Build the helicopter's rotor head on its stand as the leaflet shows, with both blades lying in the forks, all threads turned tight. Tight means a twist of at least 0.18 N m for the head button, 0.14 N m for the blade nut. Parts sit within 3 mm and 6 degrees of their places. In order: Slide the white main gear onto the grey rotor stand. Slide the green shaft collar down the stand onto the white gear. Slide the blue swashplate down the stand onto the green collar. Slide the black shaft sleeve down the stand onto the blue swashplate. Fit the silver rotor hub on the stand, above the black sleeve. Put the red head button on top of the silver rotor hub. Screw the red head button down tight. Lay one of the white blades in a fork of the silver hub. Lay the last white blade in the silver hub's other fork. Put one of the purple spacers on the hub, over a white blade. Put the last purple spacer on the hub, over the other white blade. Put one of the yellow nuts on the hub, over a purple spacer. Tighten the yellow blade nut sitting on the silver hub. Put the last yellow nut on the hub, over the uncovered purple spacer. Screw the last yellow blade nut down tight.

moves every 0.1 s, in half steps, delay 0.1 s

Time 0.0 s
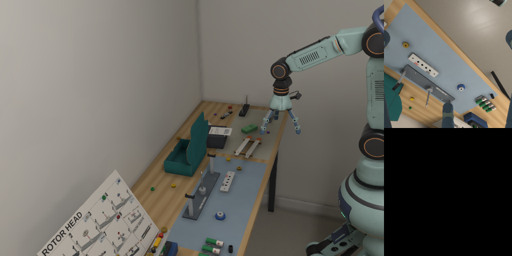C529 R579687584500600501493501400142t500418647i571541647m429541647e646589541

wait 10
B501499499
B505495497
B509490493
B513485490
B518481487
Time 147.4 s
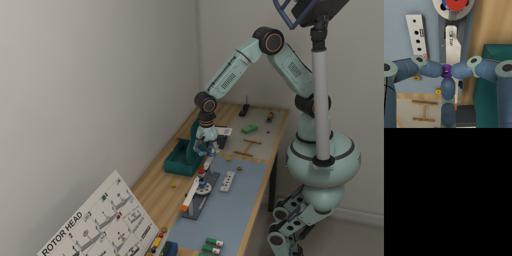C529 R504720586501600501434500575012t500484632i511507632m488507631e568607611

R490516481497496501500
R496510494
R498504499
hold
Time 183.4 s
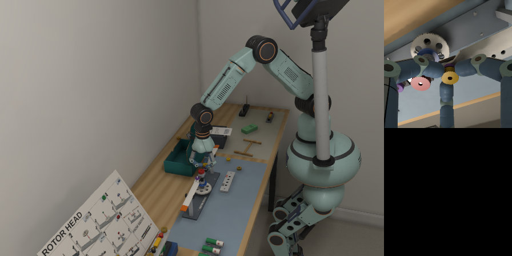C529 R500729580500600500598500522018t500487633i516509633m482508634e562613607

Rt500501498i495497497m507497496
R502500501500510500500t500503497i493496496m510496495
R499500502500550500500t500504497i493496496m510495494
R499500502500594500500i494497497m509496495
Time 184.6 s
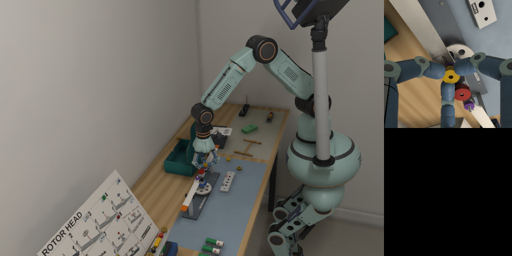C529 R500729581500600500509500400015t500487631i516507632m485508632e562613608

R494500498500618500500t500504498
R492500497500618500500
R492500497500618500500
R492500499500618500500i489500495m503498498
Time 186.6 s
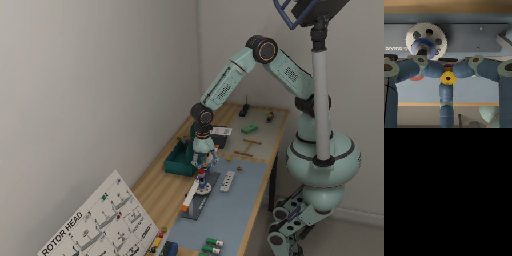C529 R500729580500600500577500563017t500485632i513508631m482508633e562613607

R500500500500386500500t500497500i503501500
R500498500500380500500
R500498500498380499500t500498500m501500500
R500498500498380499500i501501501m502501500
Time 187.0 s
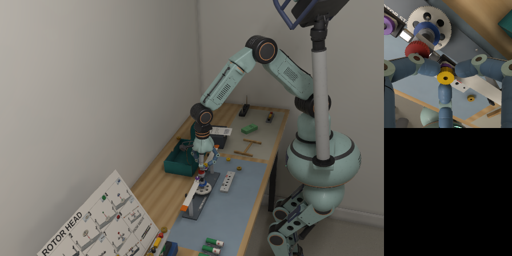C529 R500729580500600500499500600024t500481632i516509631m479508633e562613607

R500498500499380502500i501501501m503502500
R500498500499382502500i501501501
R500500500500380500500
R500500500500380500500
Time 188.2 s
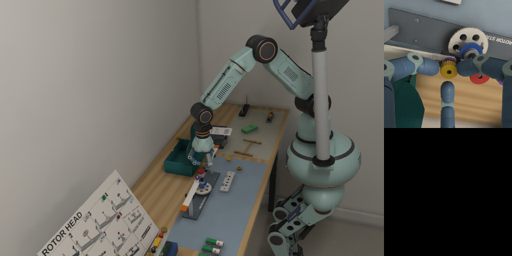C529 R500729580500600500449499414025t500480633i517511632m482510632e562613608

R500500500500380500500i500499500
R500500500500380500500
R500500500499380502500
R500502500499382502500i500498499
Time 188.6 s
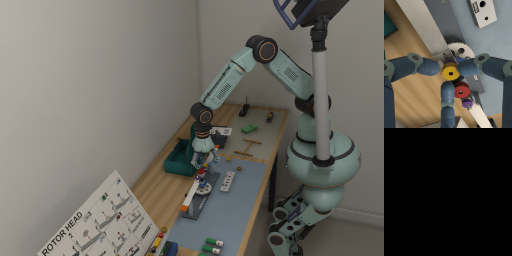C529 R500728580500600500535500406025t500480633i518511633m482510632e562613608

R500502500500382500500
R498502499500378500500t500505500i496497500m504498500
R500502500500380500500i496498500
R500502500500392500500t500505500i496499500m505498500
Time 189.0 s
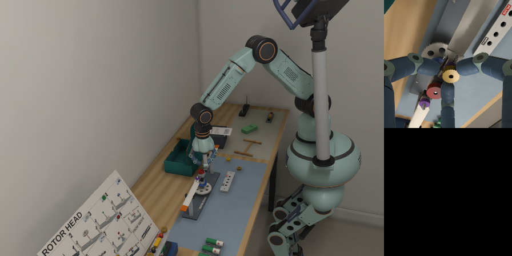C529 R500729580500600500595500470023t500481633i517509632m482510633e562613607

R500502500500430500500t500504500i501501500m500501500
Rt500504500
R501502503498496499500t500504500
Rt500500499i498499499m504499498
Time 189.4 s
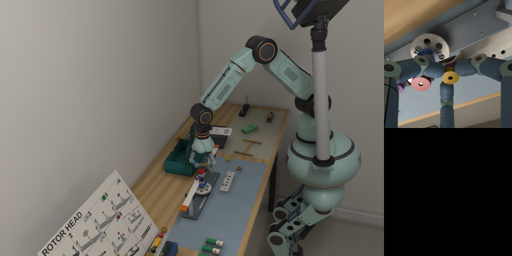C529 R500729580500600500598500522018t500487633i516509633m482509634e562613607

Rt500501498i495497497m507497496
R502500501500510500500t500503497i492496496m510495495
R499500502502550501500t500504497i493496496
R499498502502594501500
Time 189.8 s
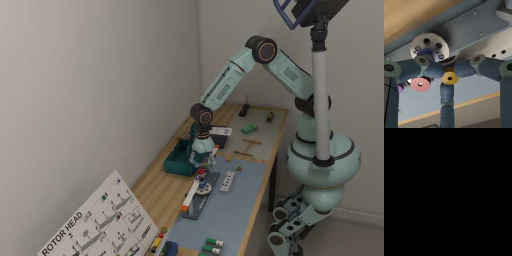C529 R500729580501600500598500519016t500487632i514508632m483508633e562613607

R500498500500614500500i494498497m508497496
R500500500500620500500i493498496m508496495
R498500499500618500500
R498500499500618500500
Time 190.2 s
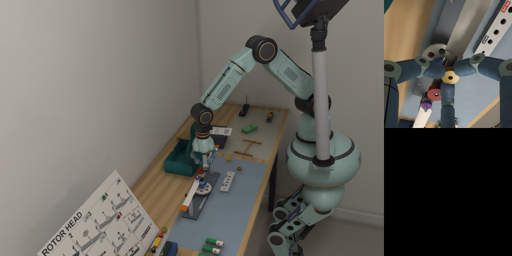C529 R500729580500600500583500444015t500488632i515507632m485509633e562613608

R498498499500618500500m506496496
R497498497500618500500
R497498497500618500500
R497498497500620500500
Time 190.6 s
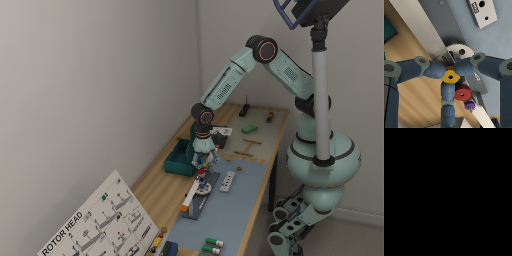C529 R500729580500600500510500400015t500487632i516507632m486508632e562613608

R494498498500620500500i490499495m504496497
R494498498500618500500
R494500498500616500500
R492500499500620500500
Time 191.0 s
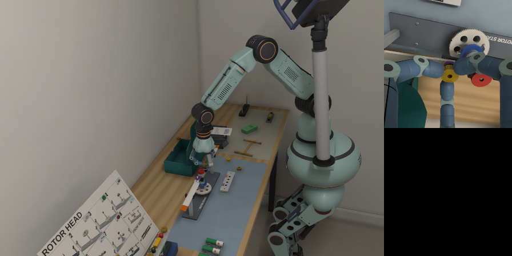C529 R501729580500600500429500430015t500486632i516506632m486507632e562613608

R492498499500620500500
R494498500500620500500
R493498502500620500500
R493498502500620500500
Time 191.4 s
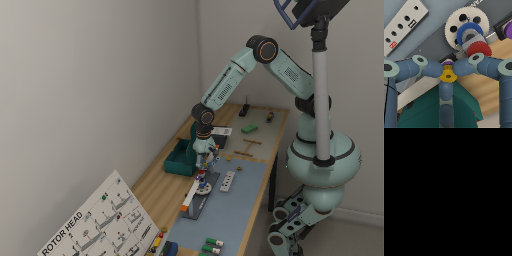C529 R501729580500600500401500511016t500485633i515506632m485506632e562613607

R493500502500618500500t500507496i492501496m504499498
R494500504500618500500
R494498504500620500500
R496498505500620500500
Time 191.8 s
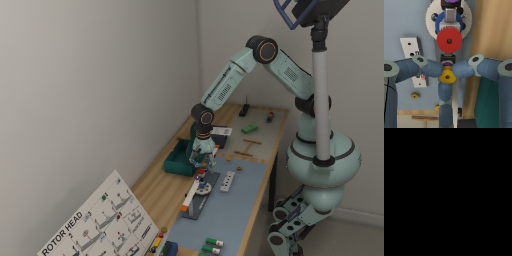C529 R500729580500600501447499585016t500485633i513507631m483505632e562613607

R496500505500616500500i496498497m506499497
R497500503500616500500
R497500503500618500500
R499500504500612500500t500505497i497497498m505498498
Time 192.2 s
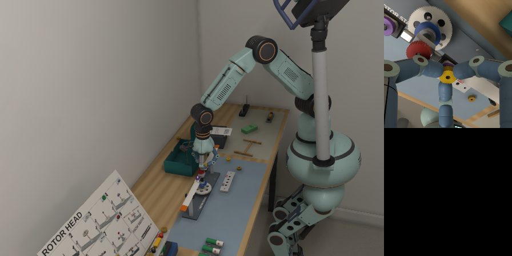C529 R500729580500600500532500595016t500486633i513508631m483506633e562613607

R501498503500574500500t500501499i499499499m502499499
R501498503500526500500t500498500i500501500m499500500
R499500502500462500500t500496500i502502500m497501500
R500500500500408500500t500496500i502502500m497501500
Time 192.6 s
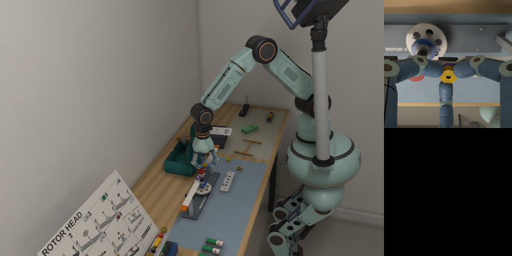C529 R500729580500600500577500564018t500484633i514508631m483507633e562613607

R500498500500386500500
R500498500500380500500t500498500m500501500
R500498500500380500500
R500496500500382500500t500499500i501500501m501501500
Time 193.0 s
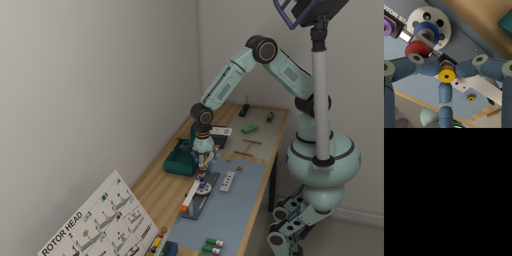C529 R500729580500600501510499599024t500481633i516510631m480508633e562613607

R500498500498382499500m501502499
R500500500498382499500i502500501m502502499
R500500500500382500500
R500500500500380500500
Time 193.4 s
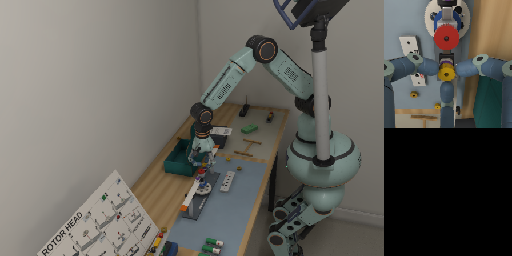C529 R500729580500600500429500571024t500480633i517510632m482510633e562613608

R500500500500382500500
R500500500500382500500
R500498500500382500500
R500498500500382500500
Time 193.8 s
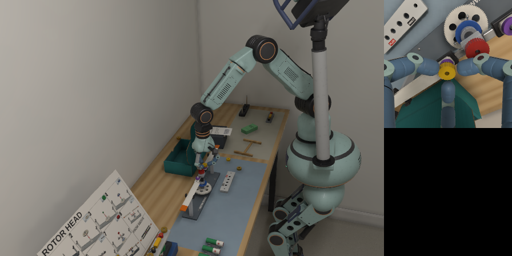C529 R500729580500600500401500488025t500480633i518510632m482511632e562613608

R500500500500382500500
R500500500500382500500
R500500500500382500500
R500500500500382500500
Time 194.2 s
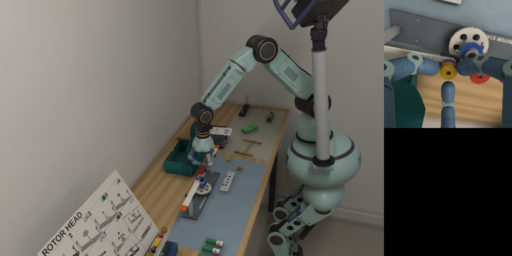C529 R500728580500600500447500415025t500480633i518510632m482511632e563613608

R500500500500382500500
R500500500500378500500
R500500500500378500500
R500500500500380500500
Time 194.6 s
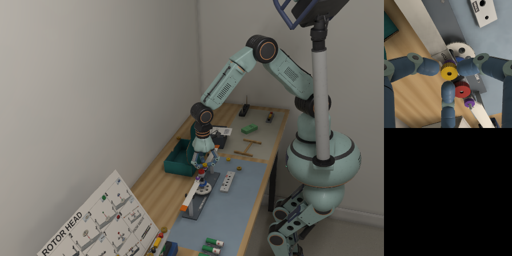C529 R500728580500600500533500406025t500480633i518510632m482511632e563613608

R500500500500382500500
R500502500500382500500t500505500i496498500m504497500
R500504500500380500500
R500502500500388500500t500505500i496498500m504497500
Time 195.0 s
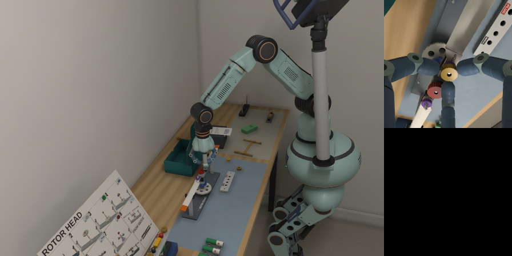C529 R500728580500600500595500468023t500481633i517510632m483510632e562613608

R500502500500432500500t500504500i498499500m500501500
R500502500500478500500t500500499i499499499m502500499
R500500500500496500500t500501498i496497497m506498497
R500500500t500503497i494496496m509496495
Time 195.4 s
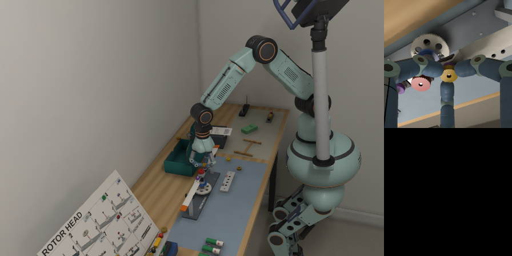C529 R500729580500600501598500520018t500485633i515509633m484508633e562613607

R500500500499508502500
R499500502497550501500t500507496i490494493m511495492
R499500502498594499500t500508495i487493491m514493491
R500500500499616497500t500509494i486493490m514492489
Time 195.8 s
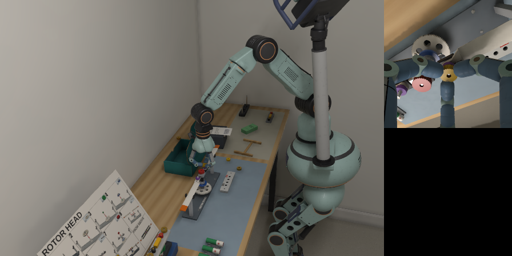C529 R500729580499600500600501505015t500485632i514508632m486508632e562613608

R498500499501618498500t500510493i484492488m516491487
R498500499500618500500t500511492i482492486m517490486
R498500499500620500500t500512492i481491485m518489485
R498500499500618500500
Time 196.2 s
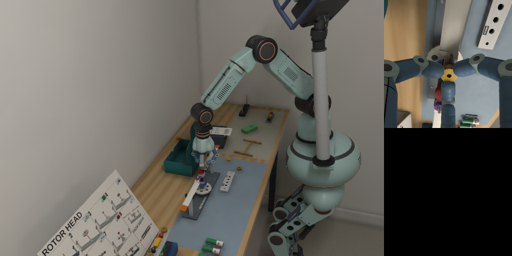C529 R500729580500600500568500426015t500486631i515507632m486508632e562613608

R498500499501620498500
R498500499501618498500
R496500499500620500500
R496500499500620500500
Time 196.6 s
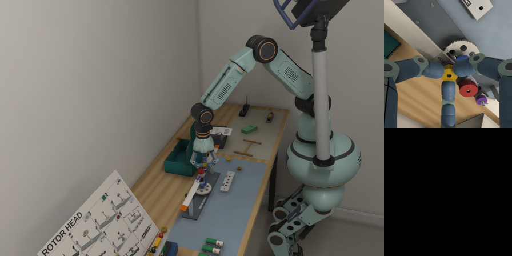C529 R500729580500600500485500401015t500486632i515507632m487508632e562613608

R496500499500618500500i480493485m516488486
R496500499500618500500
R496500499500620500500
R496502500500620500500
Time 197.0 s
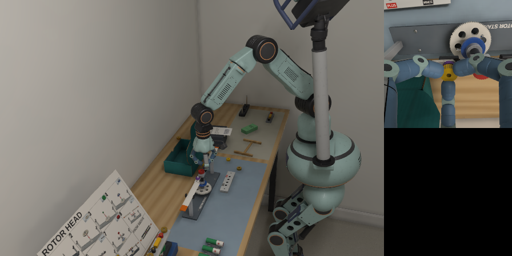C529 R500729580500600500413500450015t500486632i515507632m487508632e562613608

R496502500500620500500
R496502500500620500500
R496502500500618500500
R496502500500618500500i479494485
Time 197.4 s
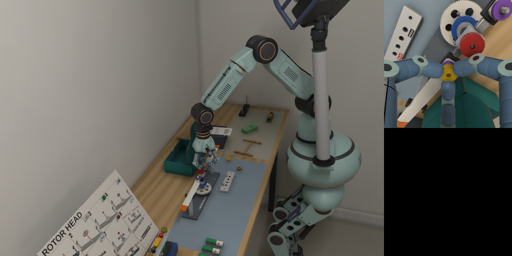C529 R500729580500600500407500537015t500485632i515506632m486508632e562613607

R496502500500620500500
R495502502500618500500
R497502503500618500500
R497502503500618500500
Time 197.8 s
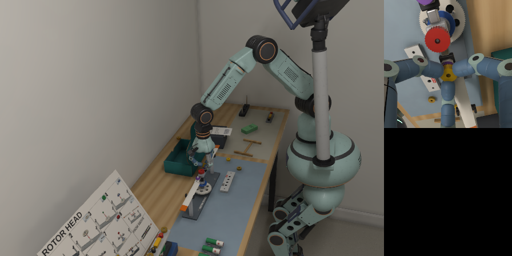C529 R500729580500600500471500596015t500485632i514506632m486508632e562613607

R497502503500620500500
R497502501500620500500
R499502502500612500500i479496485m515485485
R499502502501572498500
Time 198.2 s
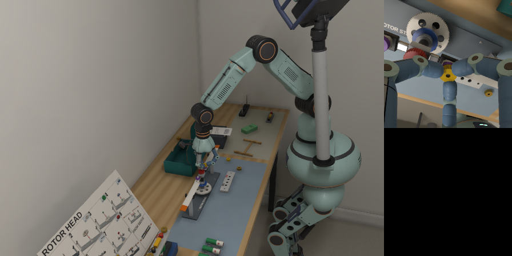C529 R500729580499600499555501583015t500485632i514505632m487511632e562613608

R500502500501526498500i479497485m514481484
hold
R500500500500496500500
hold
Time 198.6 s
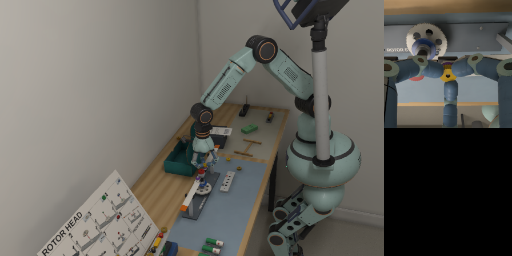C529 R500729580500600500579500562015t500485632i514506632m487512632e562613608

Ri479498486m514480484
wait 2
Rt500506496i490497494m509491493
R500496500t500500499i499500500m501500500
R500490500t500498500i502501500m498501500
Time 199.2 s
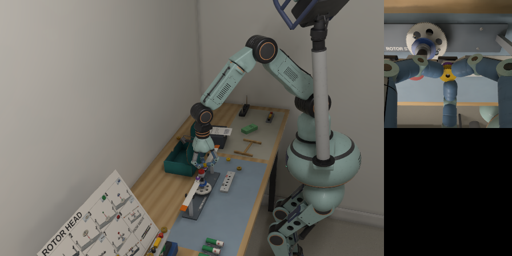C529 R500729580500600500577500564015t500485632i514506632m487511633e562613608

R502484501500500500500t500496500i504503500m496502500
R516478504500490500500t500496500
R533474508500476500500t500494500i505504500m495501500
R553474511500458500500t500494501i504504501m495500500
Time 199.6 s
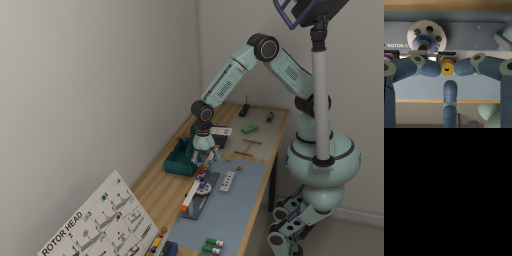C529 R501726580500600500575500566022t500482632i517507632m484513633e565611608

R569478515500440500500
R581478517500422500500
R587480519500410500500i501501500
R586486527500402500500
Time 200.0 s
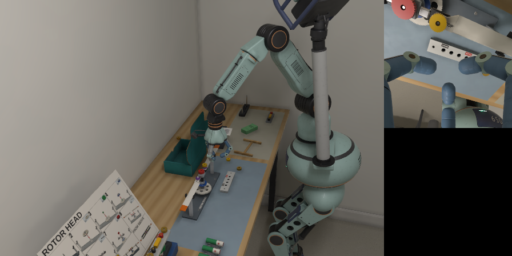C529 R518720584499600500532501595031t500476633i520511633m480513633e579600614

R581492536500400500500
R571504552501398498500
R556518568501398498500
R532532582500400500500
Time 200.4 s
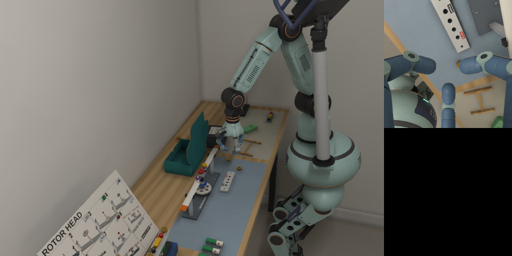C529 R533719592499600499467500594032t500476633i521512633m480513633e588595619

R511544591500402500500
R493552593502406501500
R481556593502410501500
R478560590502420501500
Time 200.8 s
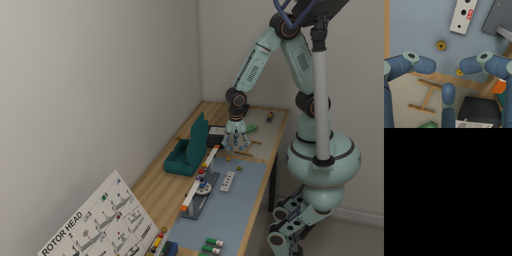C529 R536728611499600499413500549032t500476633i521512633m480513633e587595624

R478558582502434501500
R480550565502452501500
R484544549502468501500
R491534531502480501500
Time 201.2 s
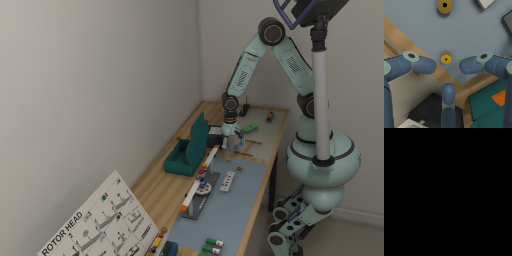C529 R532740629500600499400500500032t500476633i521512633m480513633e574602630

R494522515502488501500
R498512506
hold
hold
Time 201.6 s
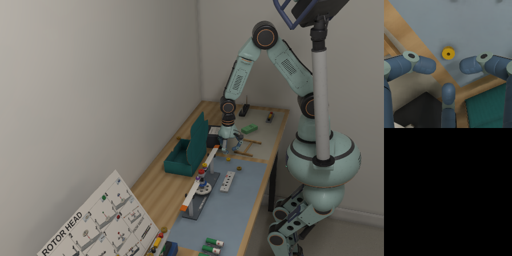C529 R530746633500600500401500490032t500476633i521512633m480513633e569606632

hold
R501510498500492500500
R501520498500482500500
R500536500500470500500
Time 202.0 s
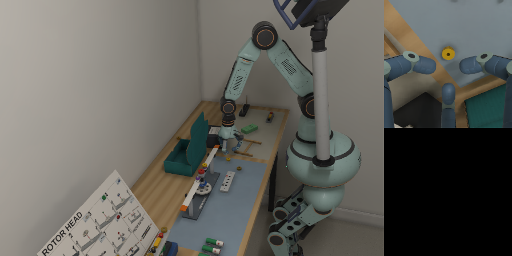C529 R530747633500600500401500486032t500476633i521512633m480513633e568607632

R500546500500462500500
R500544500500472500500
R500536500499484502500t500501500i499500500m500499500
R502526501t500503498i497499498m503497498
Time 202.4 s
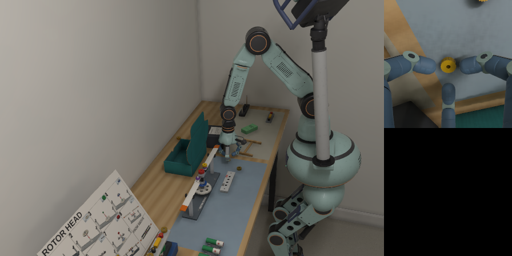C529 R530755633500600500406500465032t500476633i521512633m480513633e562612632

R502516501t500505500i496498500m504497500
Ri496498500m504498500
Rt500503501i497498501m504498501
Rt500503500i496498500m504498500
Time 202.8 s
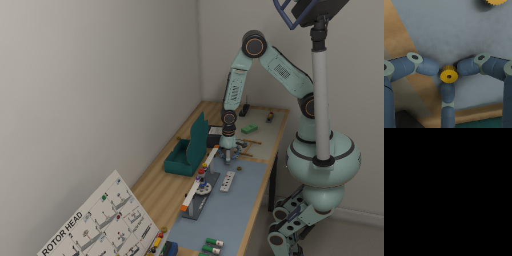C529 R530759633500600500407499463024t500480633i518510632m483510632e559615633

Rt500504500i496498500m504497500
Rt500504500i496498500m505497500
Rt500500499i499499499m501499499
Rt500501498i496498497m504498497
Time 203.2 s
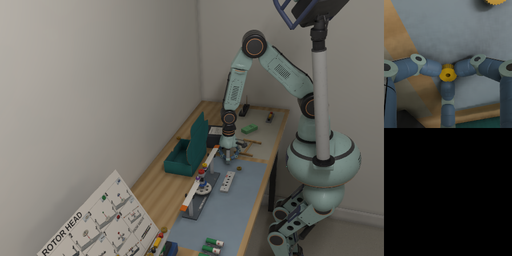C529 R530759633500600500407499463017t500483633i515509633m486508633e559614633

Rt500504497i494496495m506497495
Rt500505497i493496495m507496495
hold
hold
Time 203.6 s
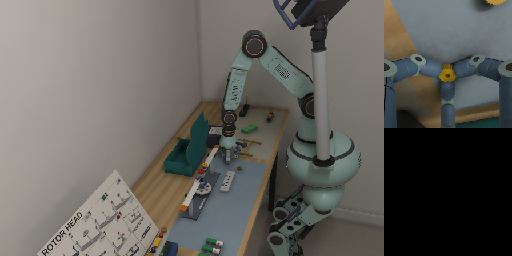C529 R530759633500600500407499463016t500483632i514508632m487508632e559614633

R500492500
R498480499500502500500
R498462499502498501500
R500444500501490498500
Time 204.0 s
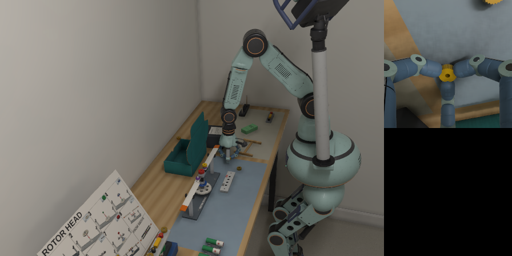C529 R530757633499600500407499463016t500483632i514508632m487507632e561613632

R499424497501476498500
R496406492500460500500
R493396485500440500500
R486396476500426500500
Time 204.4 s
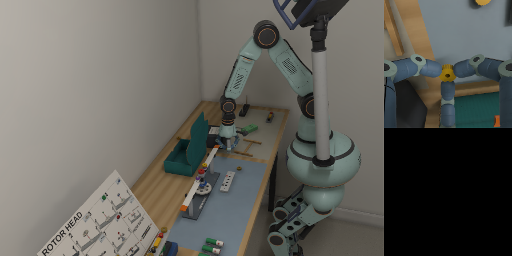C529 R530741632500600500415500447016t500483632i514508632m487507632e573603631

R478418462501422498500
R471444451501422498500
R465472440498418499500
R460488428498410499500
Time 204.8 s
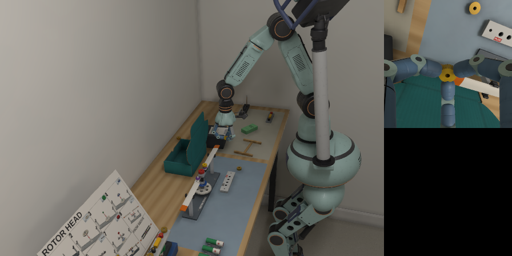C529 R526723624500600501457501410016t500483632i514508632m487507632e585596627

R457494420500404500500
R455494415500398500500
R453494412498396499500
R451494412498396499500
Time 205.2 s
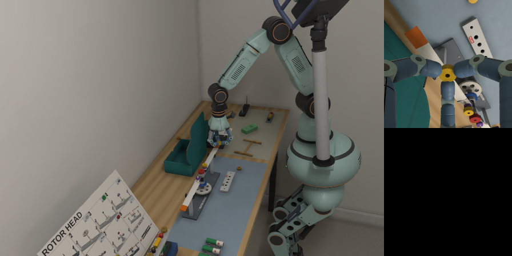C529 R517720607500600501527501404016t500483632i514508632m487507632e579599621

R451492412498400499500
R449492407497400501500
R449492402497402501500
R449494402498408499500
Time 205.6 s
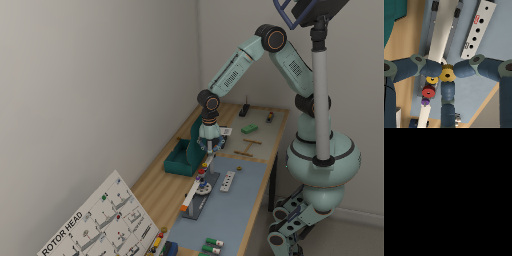C529 R506719587501600501587500450016t500483632i514508632m487507632e571605613

R449496407498418499500
R451500414497430501500
R463514433499446502500
R477528453499462502500i494497497
